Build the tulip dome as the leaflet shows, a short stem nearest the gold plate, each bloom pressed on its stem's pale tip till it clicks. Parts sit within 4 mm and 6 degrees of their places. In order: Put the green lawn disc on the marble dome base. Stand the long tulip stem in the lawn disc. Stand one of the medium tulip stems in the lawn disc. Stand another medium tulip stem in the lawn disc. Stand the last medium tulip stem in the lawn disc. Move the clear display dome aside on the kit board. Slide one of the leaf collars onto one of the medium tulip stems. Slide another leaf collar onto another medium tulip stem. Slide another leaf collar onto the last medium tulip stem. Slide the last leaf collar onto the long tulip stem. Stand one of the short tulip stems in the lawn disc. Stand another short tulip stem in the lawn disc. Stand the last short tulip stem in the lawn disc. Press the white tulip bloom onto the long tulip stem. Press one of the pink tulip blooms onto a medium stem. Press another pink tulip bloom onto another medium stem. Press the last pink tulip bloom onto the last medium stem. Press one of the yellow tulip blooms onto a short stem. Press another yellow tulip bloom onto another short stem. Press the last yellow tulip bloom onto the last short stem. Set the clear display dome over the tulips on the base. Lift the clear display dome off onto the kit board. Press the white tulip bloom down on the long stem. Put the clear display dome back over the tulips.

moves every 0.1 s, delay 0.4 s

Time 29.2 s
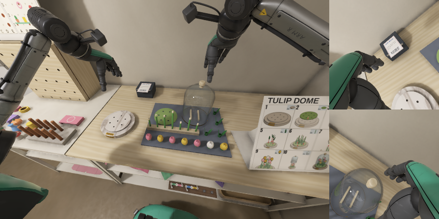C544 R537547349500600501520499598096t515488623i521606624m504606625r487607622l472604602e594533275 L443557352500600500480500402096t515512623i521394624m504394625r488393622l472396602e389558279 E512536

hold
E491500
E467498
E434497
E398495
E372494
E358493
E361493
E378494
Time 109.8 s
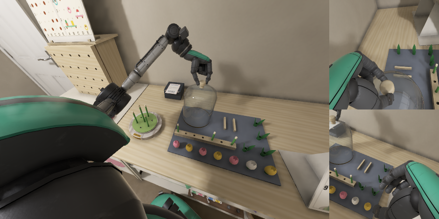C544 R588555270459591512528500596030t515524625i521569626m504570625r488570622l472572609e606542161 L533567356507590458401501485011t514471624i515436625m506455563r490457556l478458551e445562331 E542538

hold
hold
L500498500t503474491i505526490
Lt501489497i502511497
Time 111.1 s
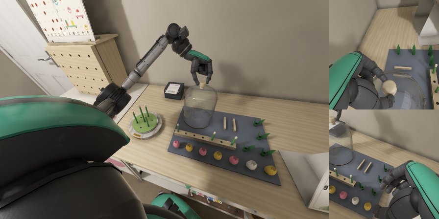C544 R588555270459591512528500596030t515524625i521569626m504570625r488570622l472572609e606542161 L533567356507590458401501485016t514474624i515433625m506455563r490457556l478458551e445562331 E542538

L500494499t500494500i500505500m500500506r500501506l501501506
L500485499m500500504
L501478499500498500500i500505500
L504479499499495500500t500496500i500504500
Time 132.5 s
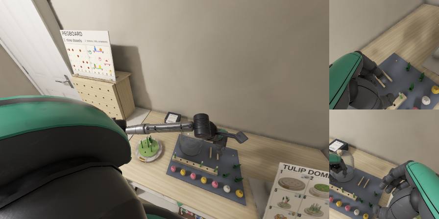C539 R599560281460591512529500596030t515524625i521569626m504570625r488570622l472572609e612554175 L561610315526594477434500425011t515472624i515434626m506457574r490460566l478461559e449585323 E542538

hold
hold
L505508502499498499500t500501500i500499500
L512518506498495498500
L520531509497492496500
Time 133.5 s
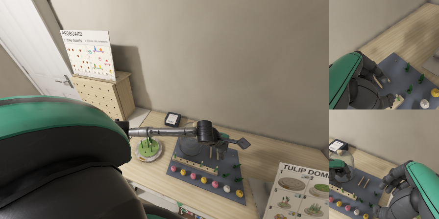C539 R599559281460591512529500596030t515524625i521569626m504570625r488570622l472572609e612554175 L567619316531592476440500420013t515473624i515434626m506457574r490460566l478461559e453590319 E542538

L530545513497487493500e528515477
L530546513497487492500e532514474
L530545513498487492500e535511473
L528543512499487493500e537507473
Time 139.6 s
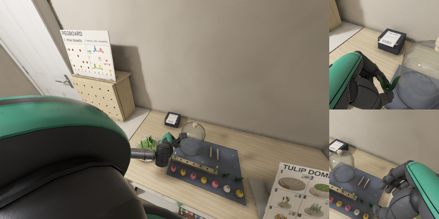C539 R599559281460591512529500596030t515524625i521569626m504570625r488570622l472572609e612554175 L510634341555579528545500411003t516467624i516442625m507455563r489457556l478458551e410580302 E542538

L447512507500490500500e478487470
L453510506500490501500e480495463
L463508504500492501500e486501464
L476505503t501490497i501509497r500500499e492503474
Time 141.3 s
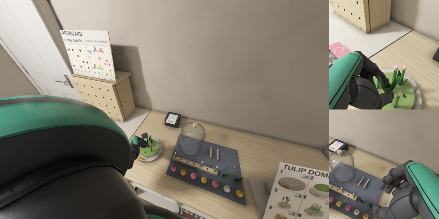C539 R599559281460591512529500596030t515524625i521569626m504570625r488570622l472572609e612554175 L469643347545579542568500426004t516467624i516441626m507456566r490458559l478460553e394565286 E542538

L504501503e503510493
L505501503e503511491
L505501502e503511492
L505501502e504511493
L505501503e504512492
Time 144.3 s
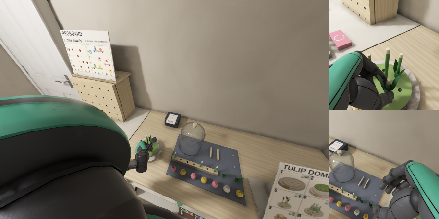C539 R599559281460591512529500596030t515524625i521569626m504570625r488570622l472572609e612554175 L475658350539579548577500437004t516467624i516441626m507456566r490458559l478460553e406588277 E542538

hold
L500500500
Lr500501500
hold
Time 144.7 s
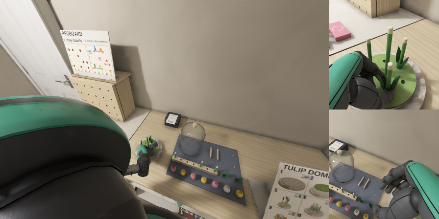C539 R599559281460591512529500596030t515524625i521569626m504570625r488570622l472572609e612554175 L475667350539579548578500437004t516467624i516441626m507456566r490458559l478460553e410591276 E542538

hold
L500500500t501497499i500504499
L500501500t500499500i500501500
Lt500501500i500499500
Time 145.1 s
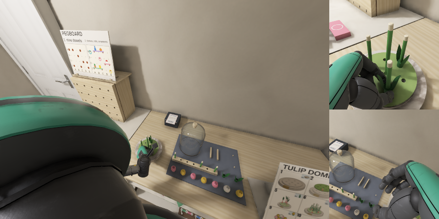C539 R599559281460591512529500596030t515524625i521569626m504570625r488570622l472572609e612554175 L475667350539579548578500437004t516467624i516441626m507456567r490458559l479460554e410592276 E542538

Lt500502500i500499500
Lt500502500i500498500
Lt500503500i500497500
Lt500507500i500493500m500500501r500500501l500500501
L498499499t499508500i499494500m500500502r500500502l500501502
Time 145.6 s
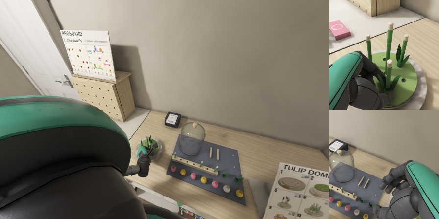C539 R599559281460591512529500596030t515524625i521569626m504570625r488570622l472572609e612554175 L475668350539579548578500437005t516468624i516440626m507456567r490459559l479460554e410592276 E542538

L494497493t499508500l501502503e496498489
L489494487499500500500t499503500m500500502r500500502l501502503e492495480
L489489486498501500500t499505500i499494499m500500502r500500502
L492480491497503501500t500507500i500491499m500500502r500500502l500500502
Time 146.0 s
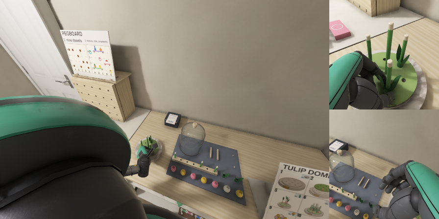C539 R599559281460591512529500596030t515524625i521569626m504570625r488570622l472572609e612554175 L475668350539579548578500437012t516473624i516435626m507456567r490459560l479460554e410591276 E542538

L496466497495505501500t500505500m500500502r500500502
L499454501493507501500i500495500m500500502r500500502e475467516
L500446504491509502500m500500504l500499501e475460523
L500444507490510503500e478458524
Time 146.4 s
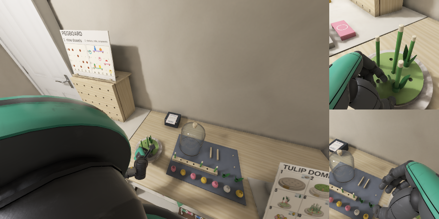C539 R599559281460591512529500596030t515524625i521569626m504570625r488570622l472572609e612554175 L472664345539580546577499436021t515479624i515430625m507456570r490459563l479462557e406588271 E542538

L501446513489510503500r500501501e484467516
L500452521489510503500e493485506
L499465532490510503500r500501501e502502505
L497480540490510503500e508509514
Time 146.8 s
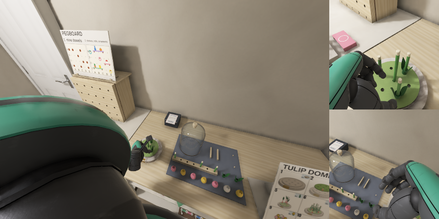C539 R599559281460591512529500596030t515524625i521569626m504570625r488570622l472572609e612554175 L471646345541585534570494429028t515483624i515423625m507456573r490459565l479461559e396573278 E542538

L496495547490510503500e510503530
L496507547491509504500e510494540
L497519536492508504500e509490538
L499530521493507503500e509492530
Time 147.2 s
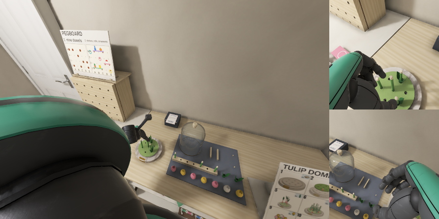C539 R599559281460591512529500596030t515524625i521569626m504570625r488570622l472572609e612554175 L470630354541590515560486421028t515483624i515423625m507456575r490460566l478461559e395571282 E542538

L499540508494506503500
L499543502496505503500
L499538500
L499527500499501500500
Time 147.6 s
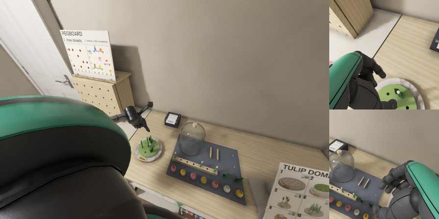C539 R599559281460591512529500596030t515524625i521569626m504570625r488570622l472572609e612554175 L469634369537593498551478417028t515483624i515423625m507456575r490460566l478461559e399568296 E542538

L500514499
L500505499
hold
hold
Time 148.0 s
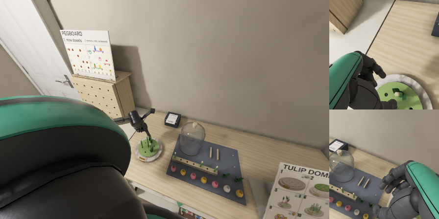C539 R599559281460591512529500596030t515524625i521569626m504570625r488570622l472572609e612554175 L469650370535593491546475415028t515483624i515423625m507456575r490460566l478461559e403570301 E542538

L500501499
L502507499
L505513498
L506516498
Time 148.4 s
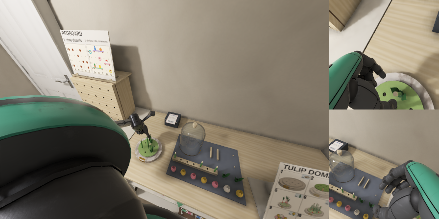C539 R599559281460591512529500596030t515524625i521569626m504570625r488570622l472572609e612554175 L469652370535593491546474415028t515483624i515423625m507456575r490460566l478461559e403571300 E542538

L506515497e507509501
L505512498
L504509500
L503505501
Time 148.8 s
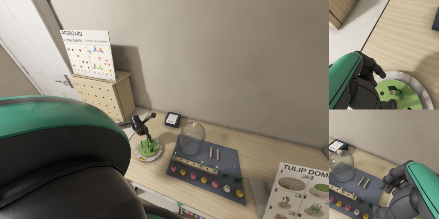C539 R599559281460591512529500596030t515524625i521569626m504570625r488570622l472572609e612554175 L470656370535593491546474415028t515483624i515423625m507456575r490460566l478461559e405574300 E542538

L502502502
hold
L500500501
hold
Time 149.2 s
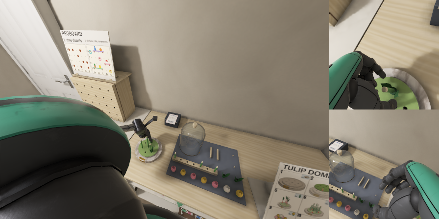C539 R599559281460591512529500596030t515524625i521569626m504570625r488570622l472572609e612554175 L472660370535593491546474415028t515483624i515423625m507456575r490460566l478461559e407577301 E542538

hold
hold
hold
hold
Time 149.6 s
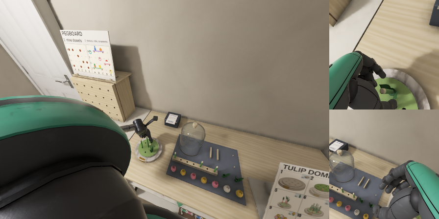C539 R599559281460591512529500596030t515524625i521569626m504570625r488570622l472572609e612554175 L472661370535593491546474415028t515483624i515423625m507456575r490460566l478461559e407577301 E542538

hold
L501500500
L502500501
hold
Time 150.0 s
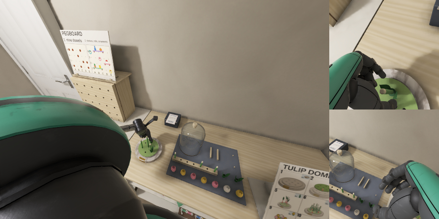C539 R599559281460591512529500596030t515524625i521569626m504570625r488570622l472572609e612554175 L472661370535593491546474415028t515483624i515423625m507456575r490460566l478461559e407577301 E542538

hold
hold
L500499500
hold
hold
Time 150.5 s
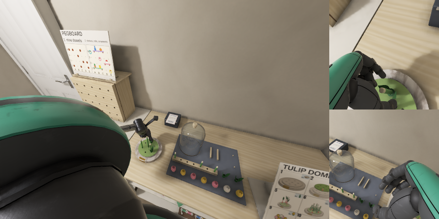C539 R599559281460591512529500596030t515524625i521569626m504570625r488570622l472572609e612554175 L473660370535593491546474415028t515483624i515423625m507456575r490460566l478461559e408578301 E542538

hold
L501500500
L501500501
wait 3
L497497498
L494493496
L492487497
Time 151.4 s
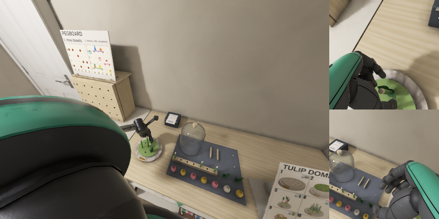C539 R599559281460591512529500596030t515524625i521569626m504570625r488570622l472572609e612554175 L473660371535593491546474415028t515483624i515423625m507456575r490460566l478461559e408578301 E542538

L491483500
L492482502
L494485502
L497491501
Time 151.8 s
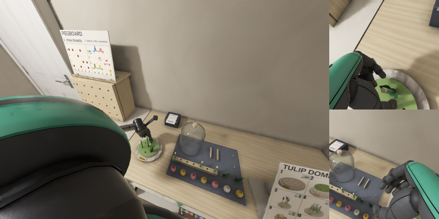C539 R599559281460591512529500596030t515524625i521569626m504570625r488570622l472572609e612554175 L472659369535593491546474415028t515483624i515423625m507456575r490460566l478461559e406575300 E542538

hold
hold
hold
hold
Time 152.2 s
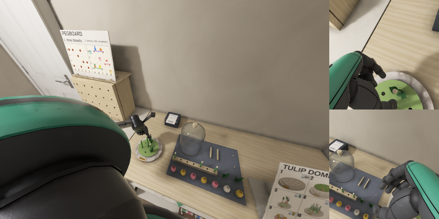C539 R599559281460591512529500596030t515524625i521569626m504570625r488570622l472572609e612554175 L469652370535593491546474415028t515483624i515423625m507456575r490460566l478461559e403571301 E542538

L507491497500503500500t500494500i500505500e499493504
L515480494501506500500t500490500i500510500e497488506
L525467490502509500500t500496500i500504500m500500499
L531460486502511500500m499500500
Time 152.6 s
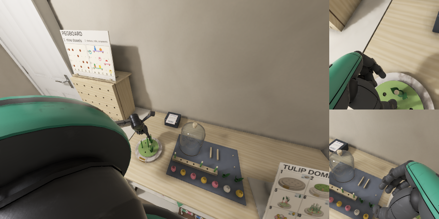C539 R599559281460591512529500596030t515524625i521569626m504570625r488570622l472572609e612554175 L469652370535593491546474415028t515483624i515423625m507456575r490460566l478461559e403571301 E542538

L535454485502513500500t500497500i500503500
L537455483502514500500t500497500e502484514
L543462482502514500500t500499500i500501500
L548471480502514499500t500499500i500501500
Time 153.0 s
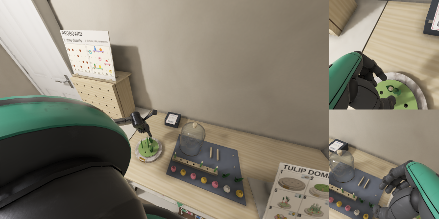C539 R599559281460591512529500596030t515524625i521569626m504570625r488570622l472572609e612554175 L475643367534593489539476411018t515476624i515430625m507456574r490460566l478461559e402566303 E542538

L548481480502514499500t500495499i500505499m500500499r500500499e520500523
L548489479501513499500t500498500i500502500m501500500r500500501e522526511
L551495477501513499500t500497500i500503500r500499500e529544505
L554497476502513499500t500501500i500499500m500500501r500500501
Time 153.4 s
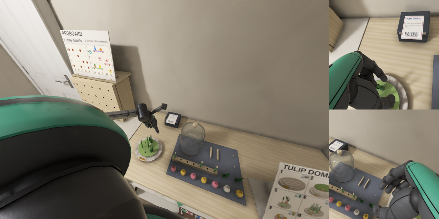C539 R599559281460591512529500596030t515524625i521569626m504570625r488570622l472572609e612554175 L491627360531594486521479405016t515475624i515431625m506456574r490460566l478461559e405560311 E542538

L556498476502514499500t500501500
L556499476502514498500
L556500475502514498500
L556501475502513498500
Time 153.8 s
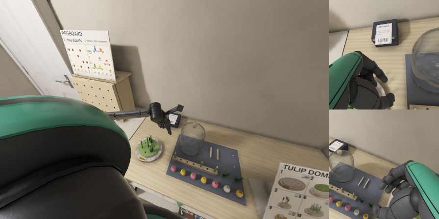C539 R599559281460591512529500596030t515524625i521569626m504570625r488570622l472572609e612554175 L511623352529594483503481402012t515472624i515434625m507456574r490459566l478461559e416573315 E542538

L555503476502513498500
L555506476501514498500
L553513477501514498500
L551519478502514498500e539511497
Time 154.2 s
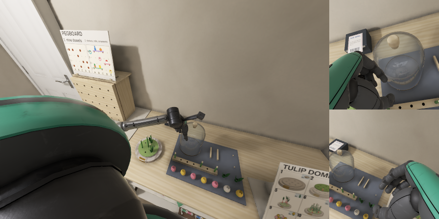C539 R599559281460591512529500596030t515524625i521569626m504570625r488570622l472572609e612554175 L533622342527594480484484403013t515473624i516434625m506456575r490460566l478461559e434587316 E542538

L545530480502514498500e532509494
L540538483502514497500e527509492
L535545484501513497500e524509489
L533547486501513497500
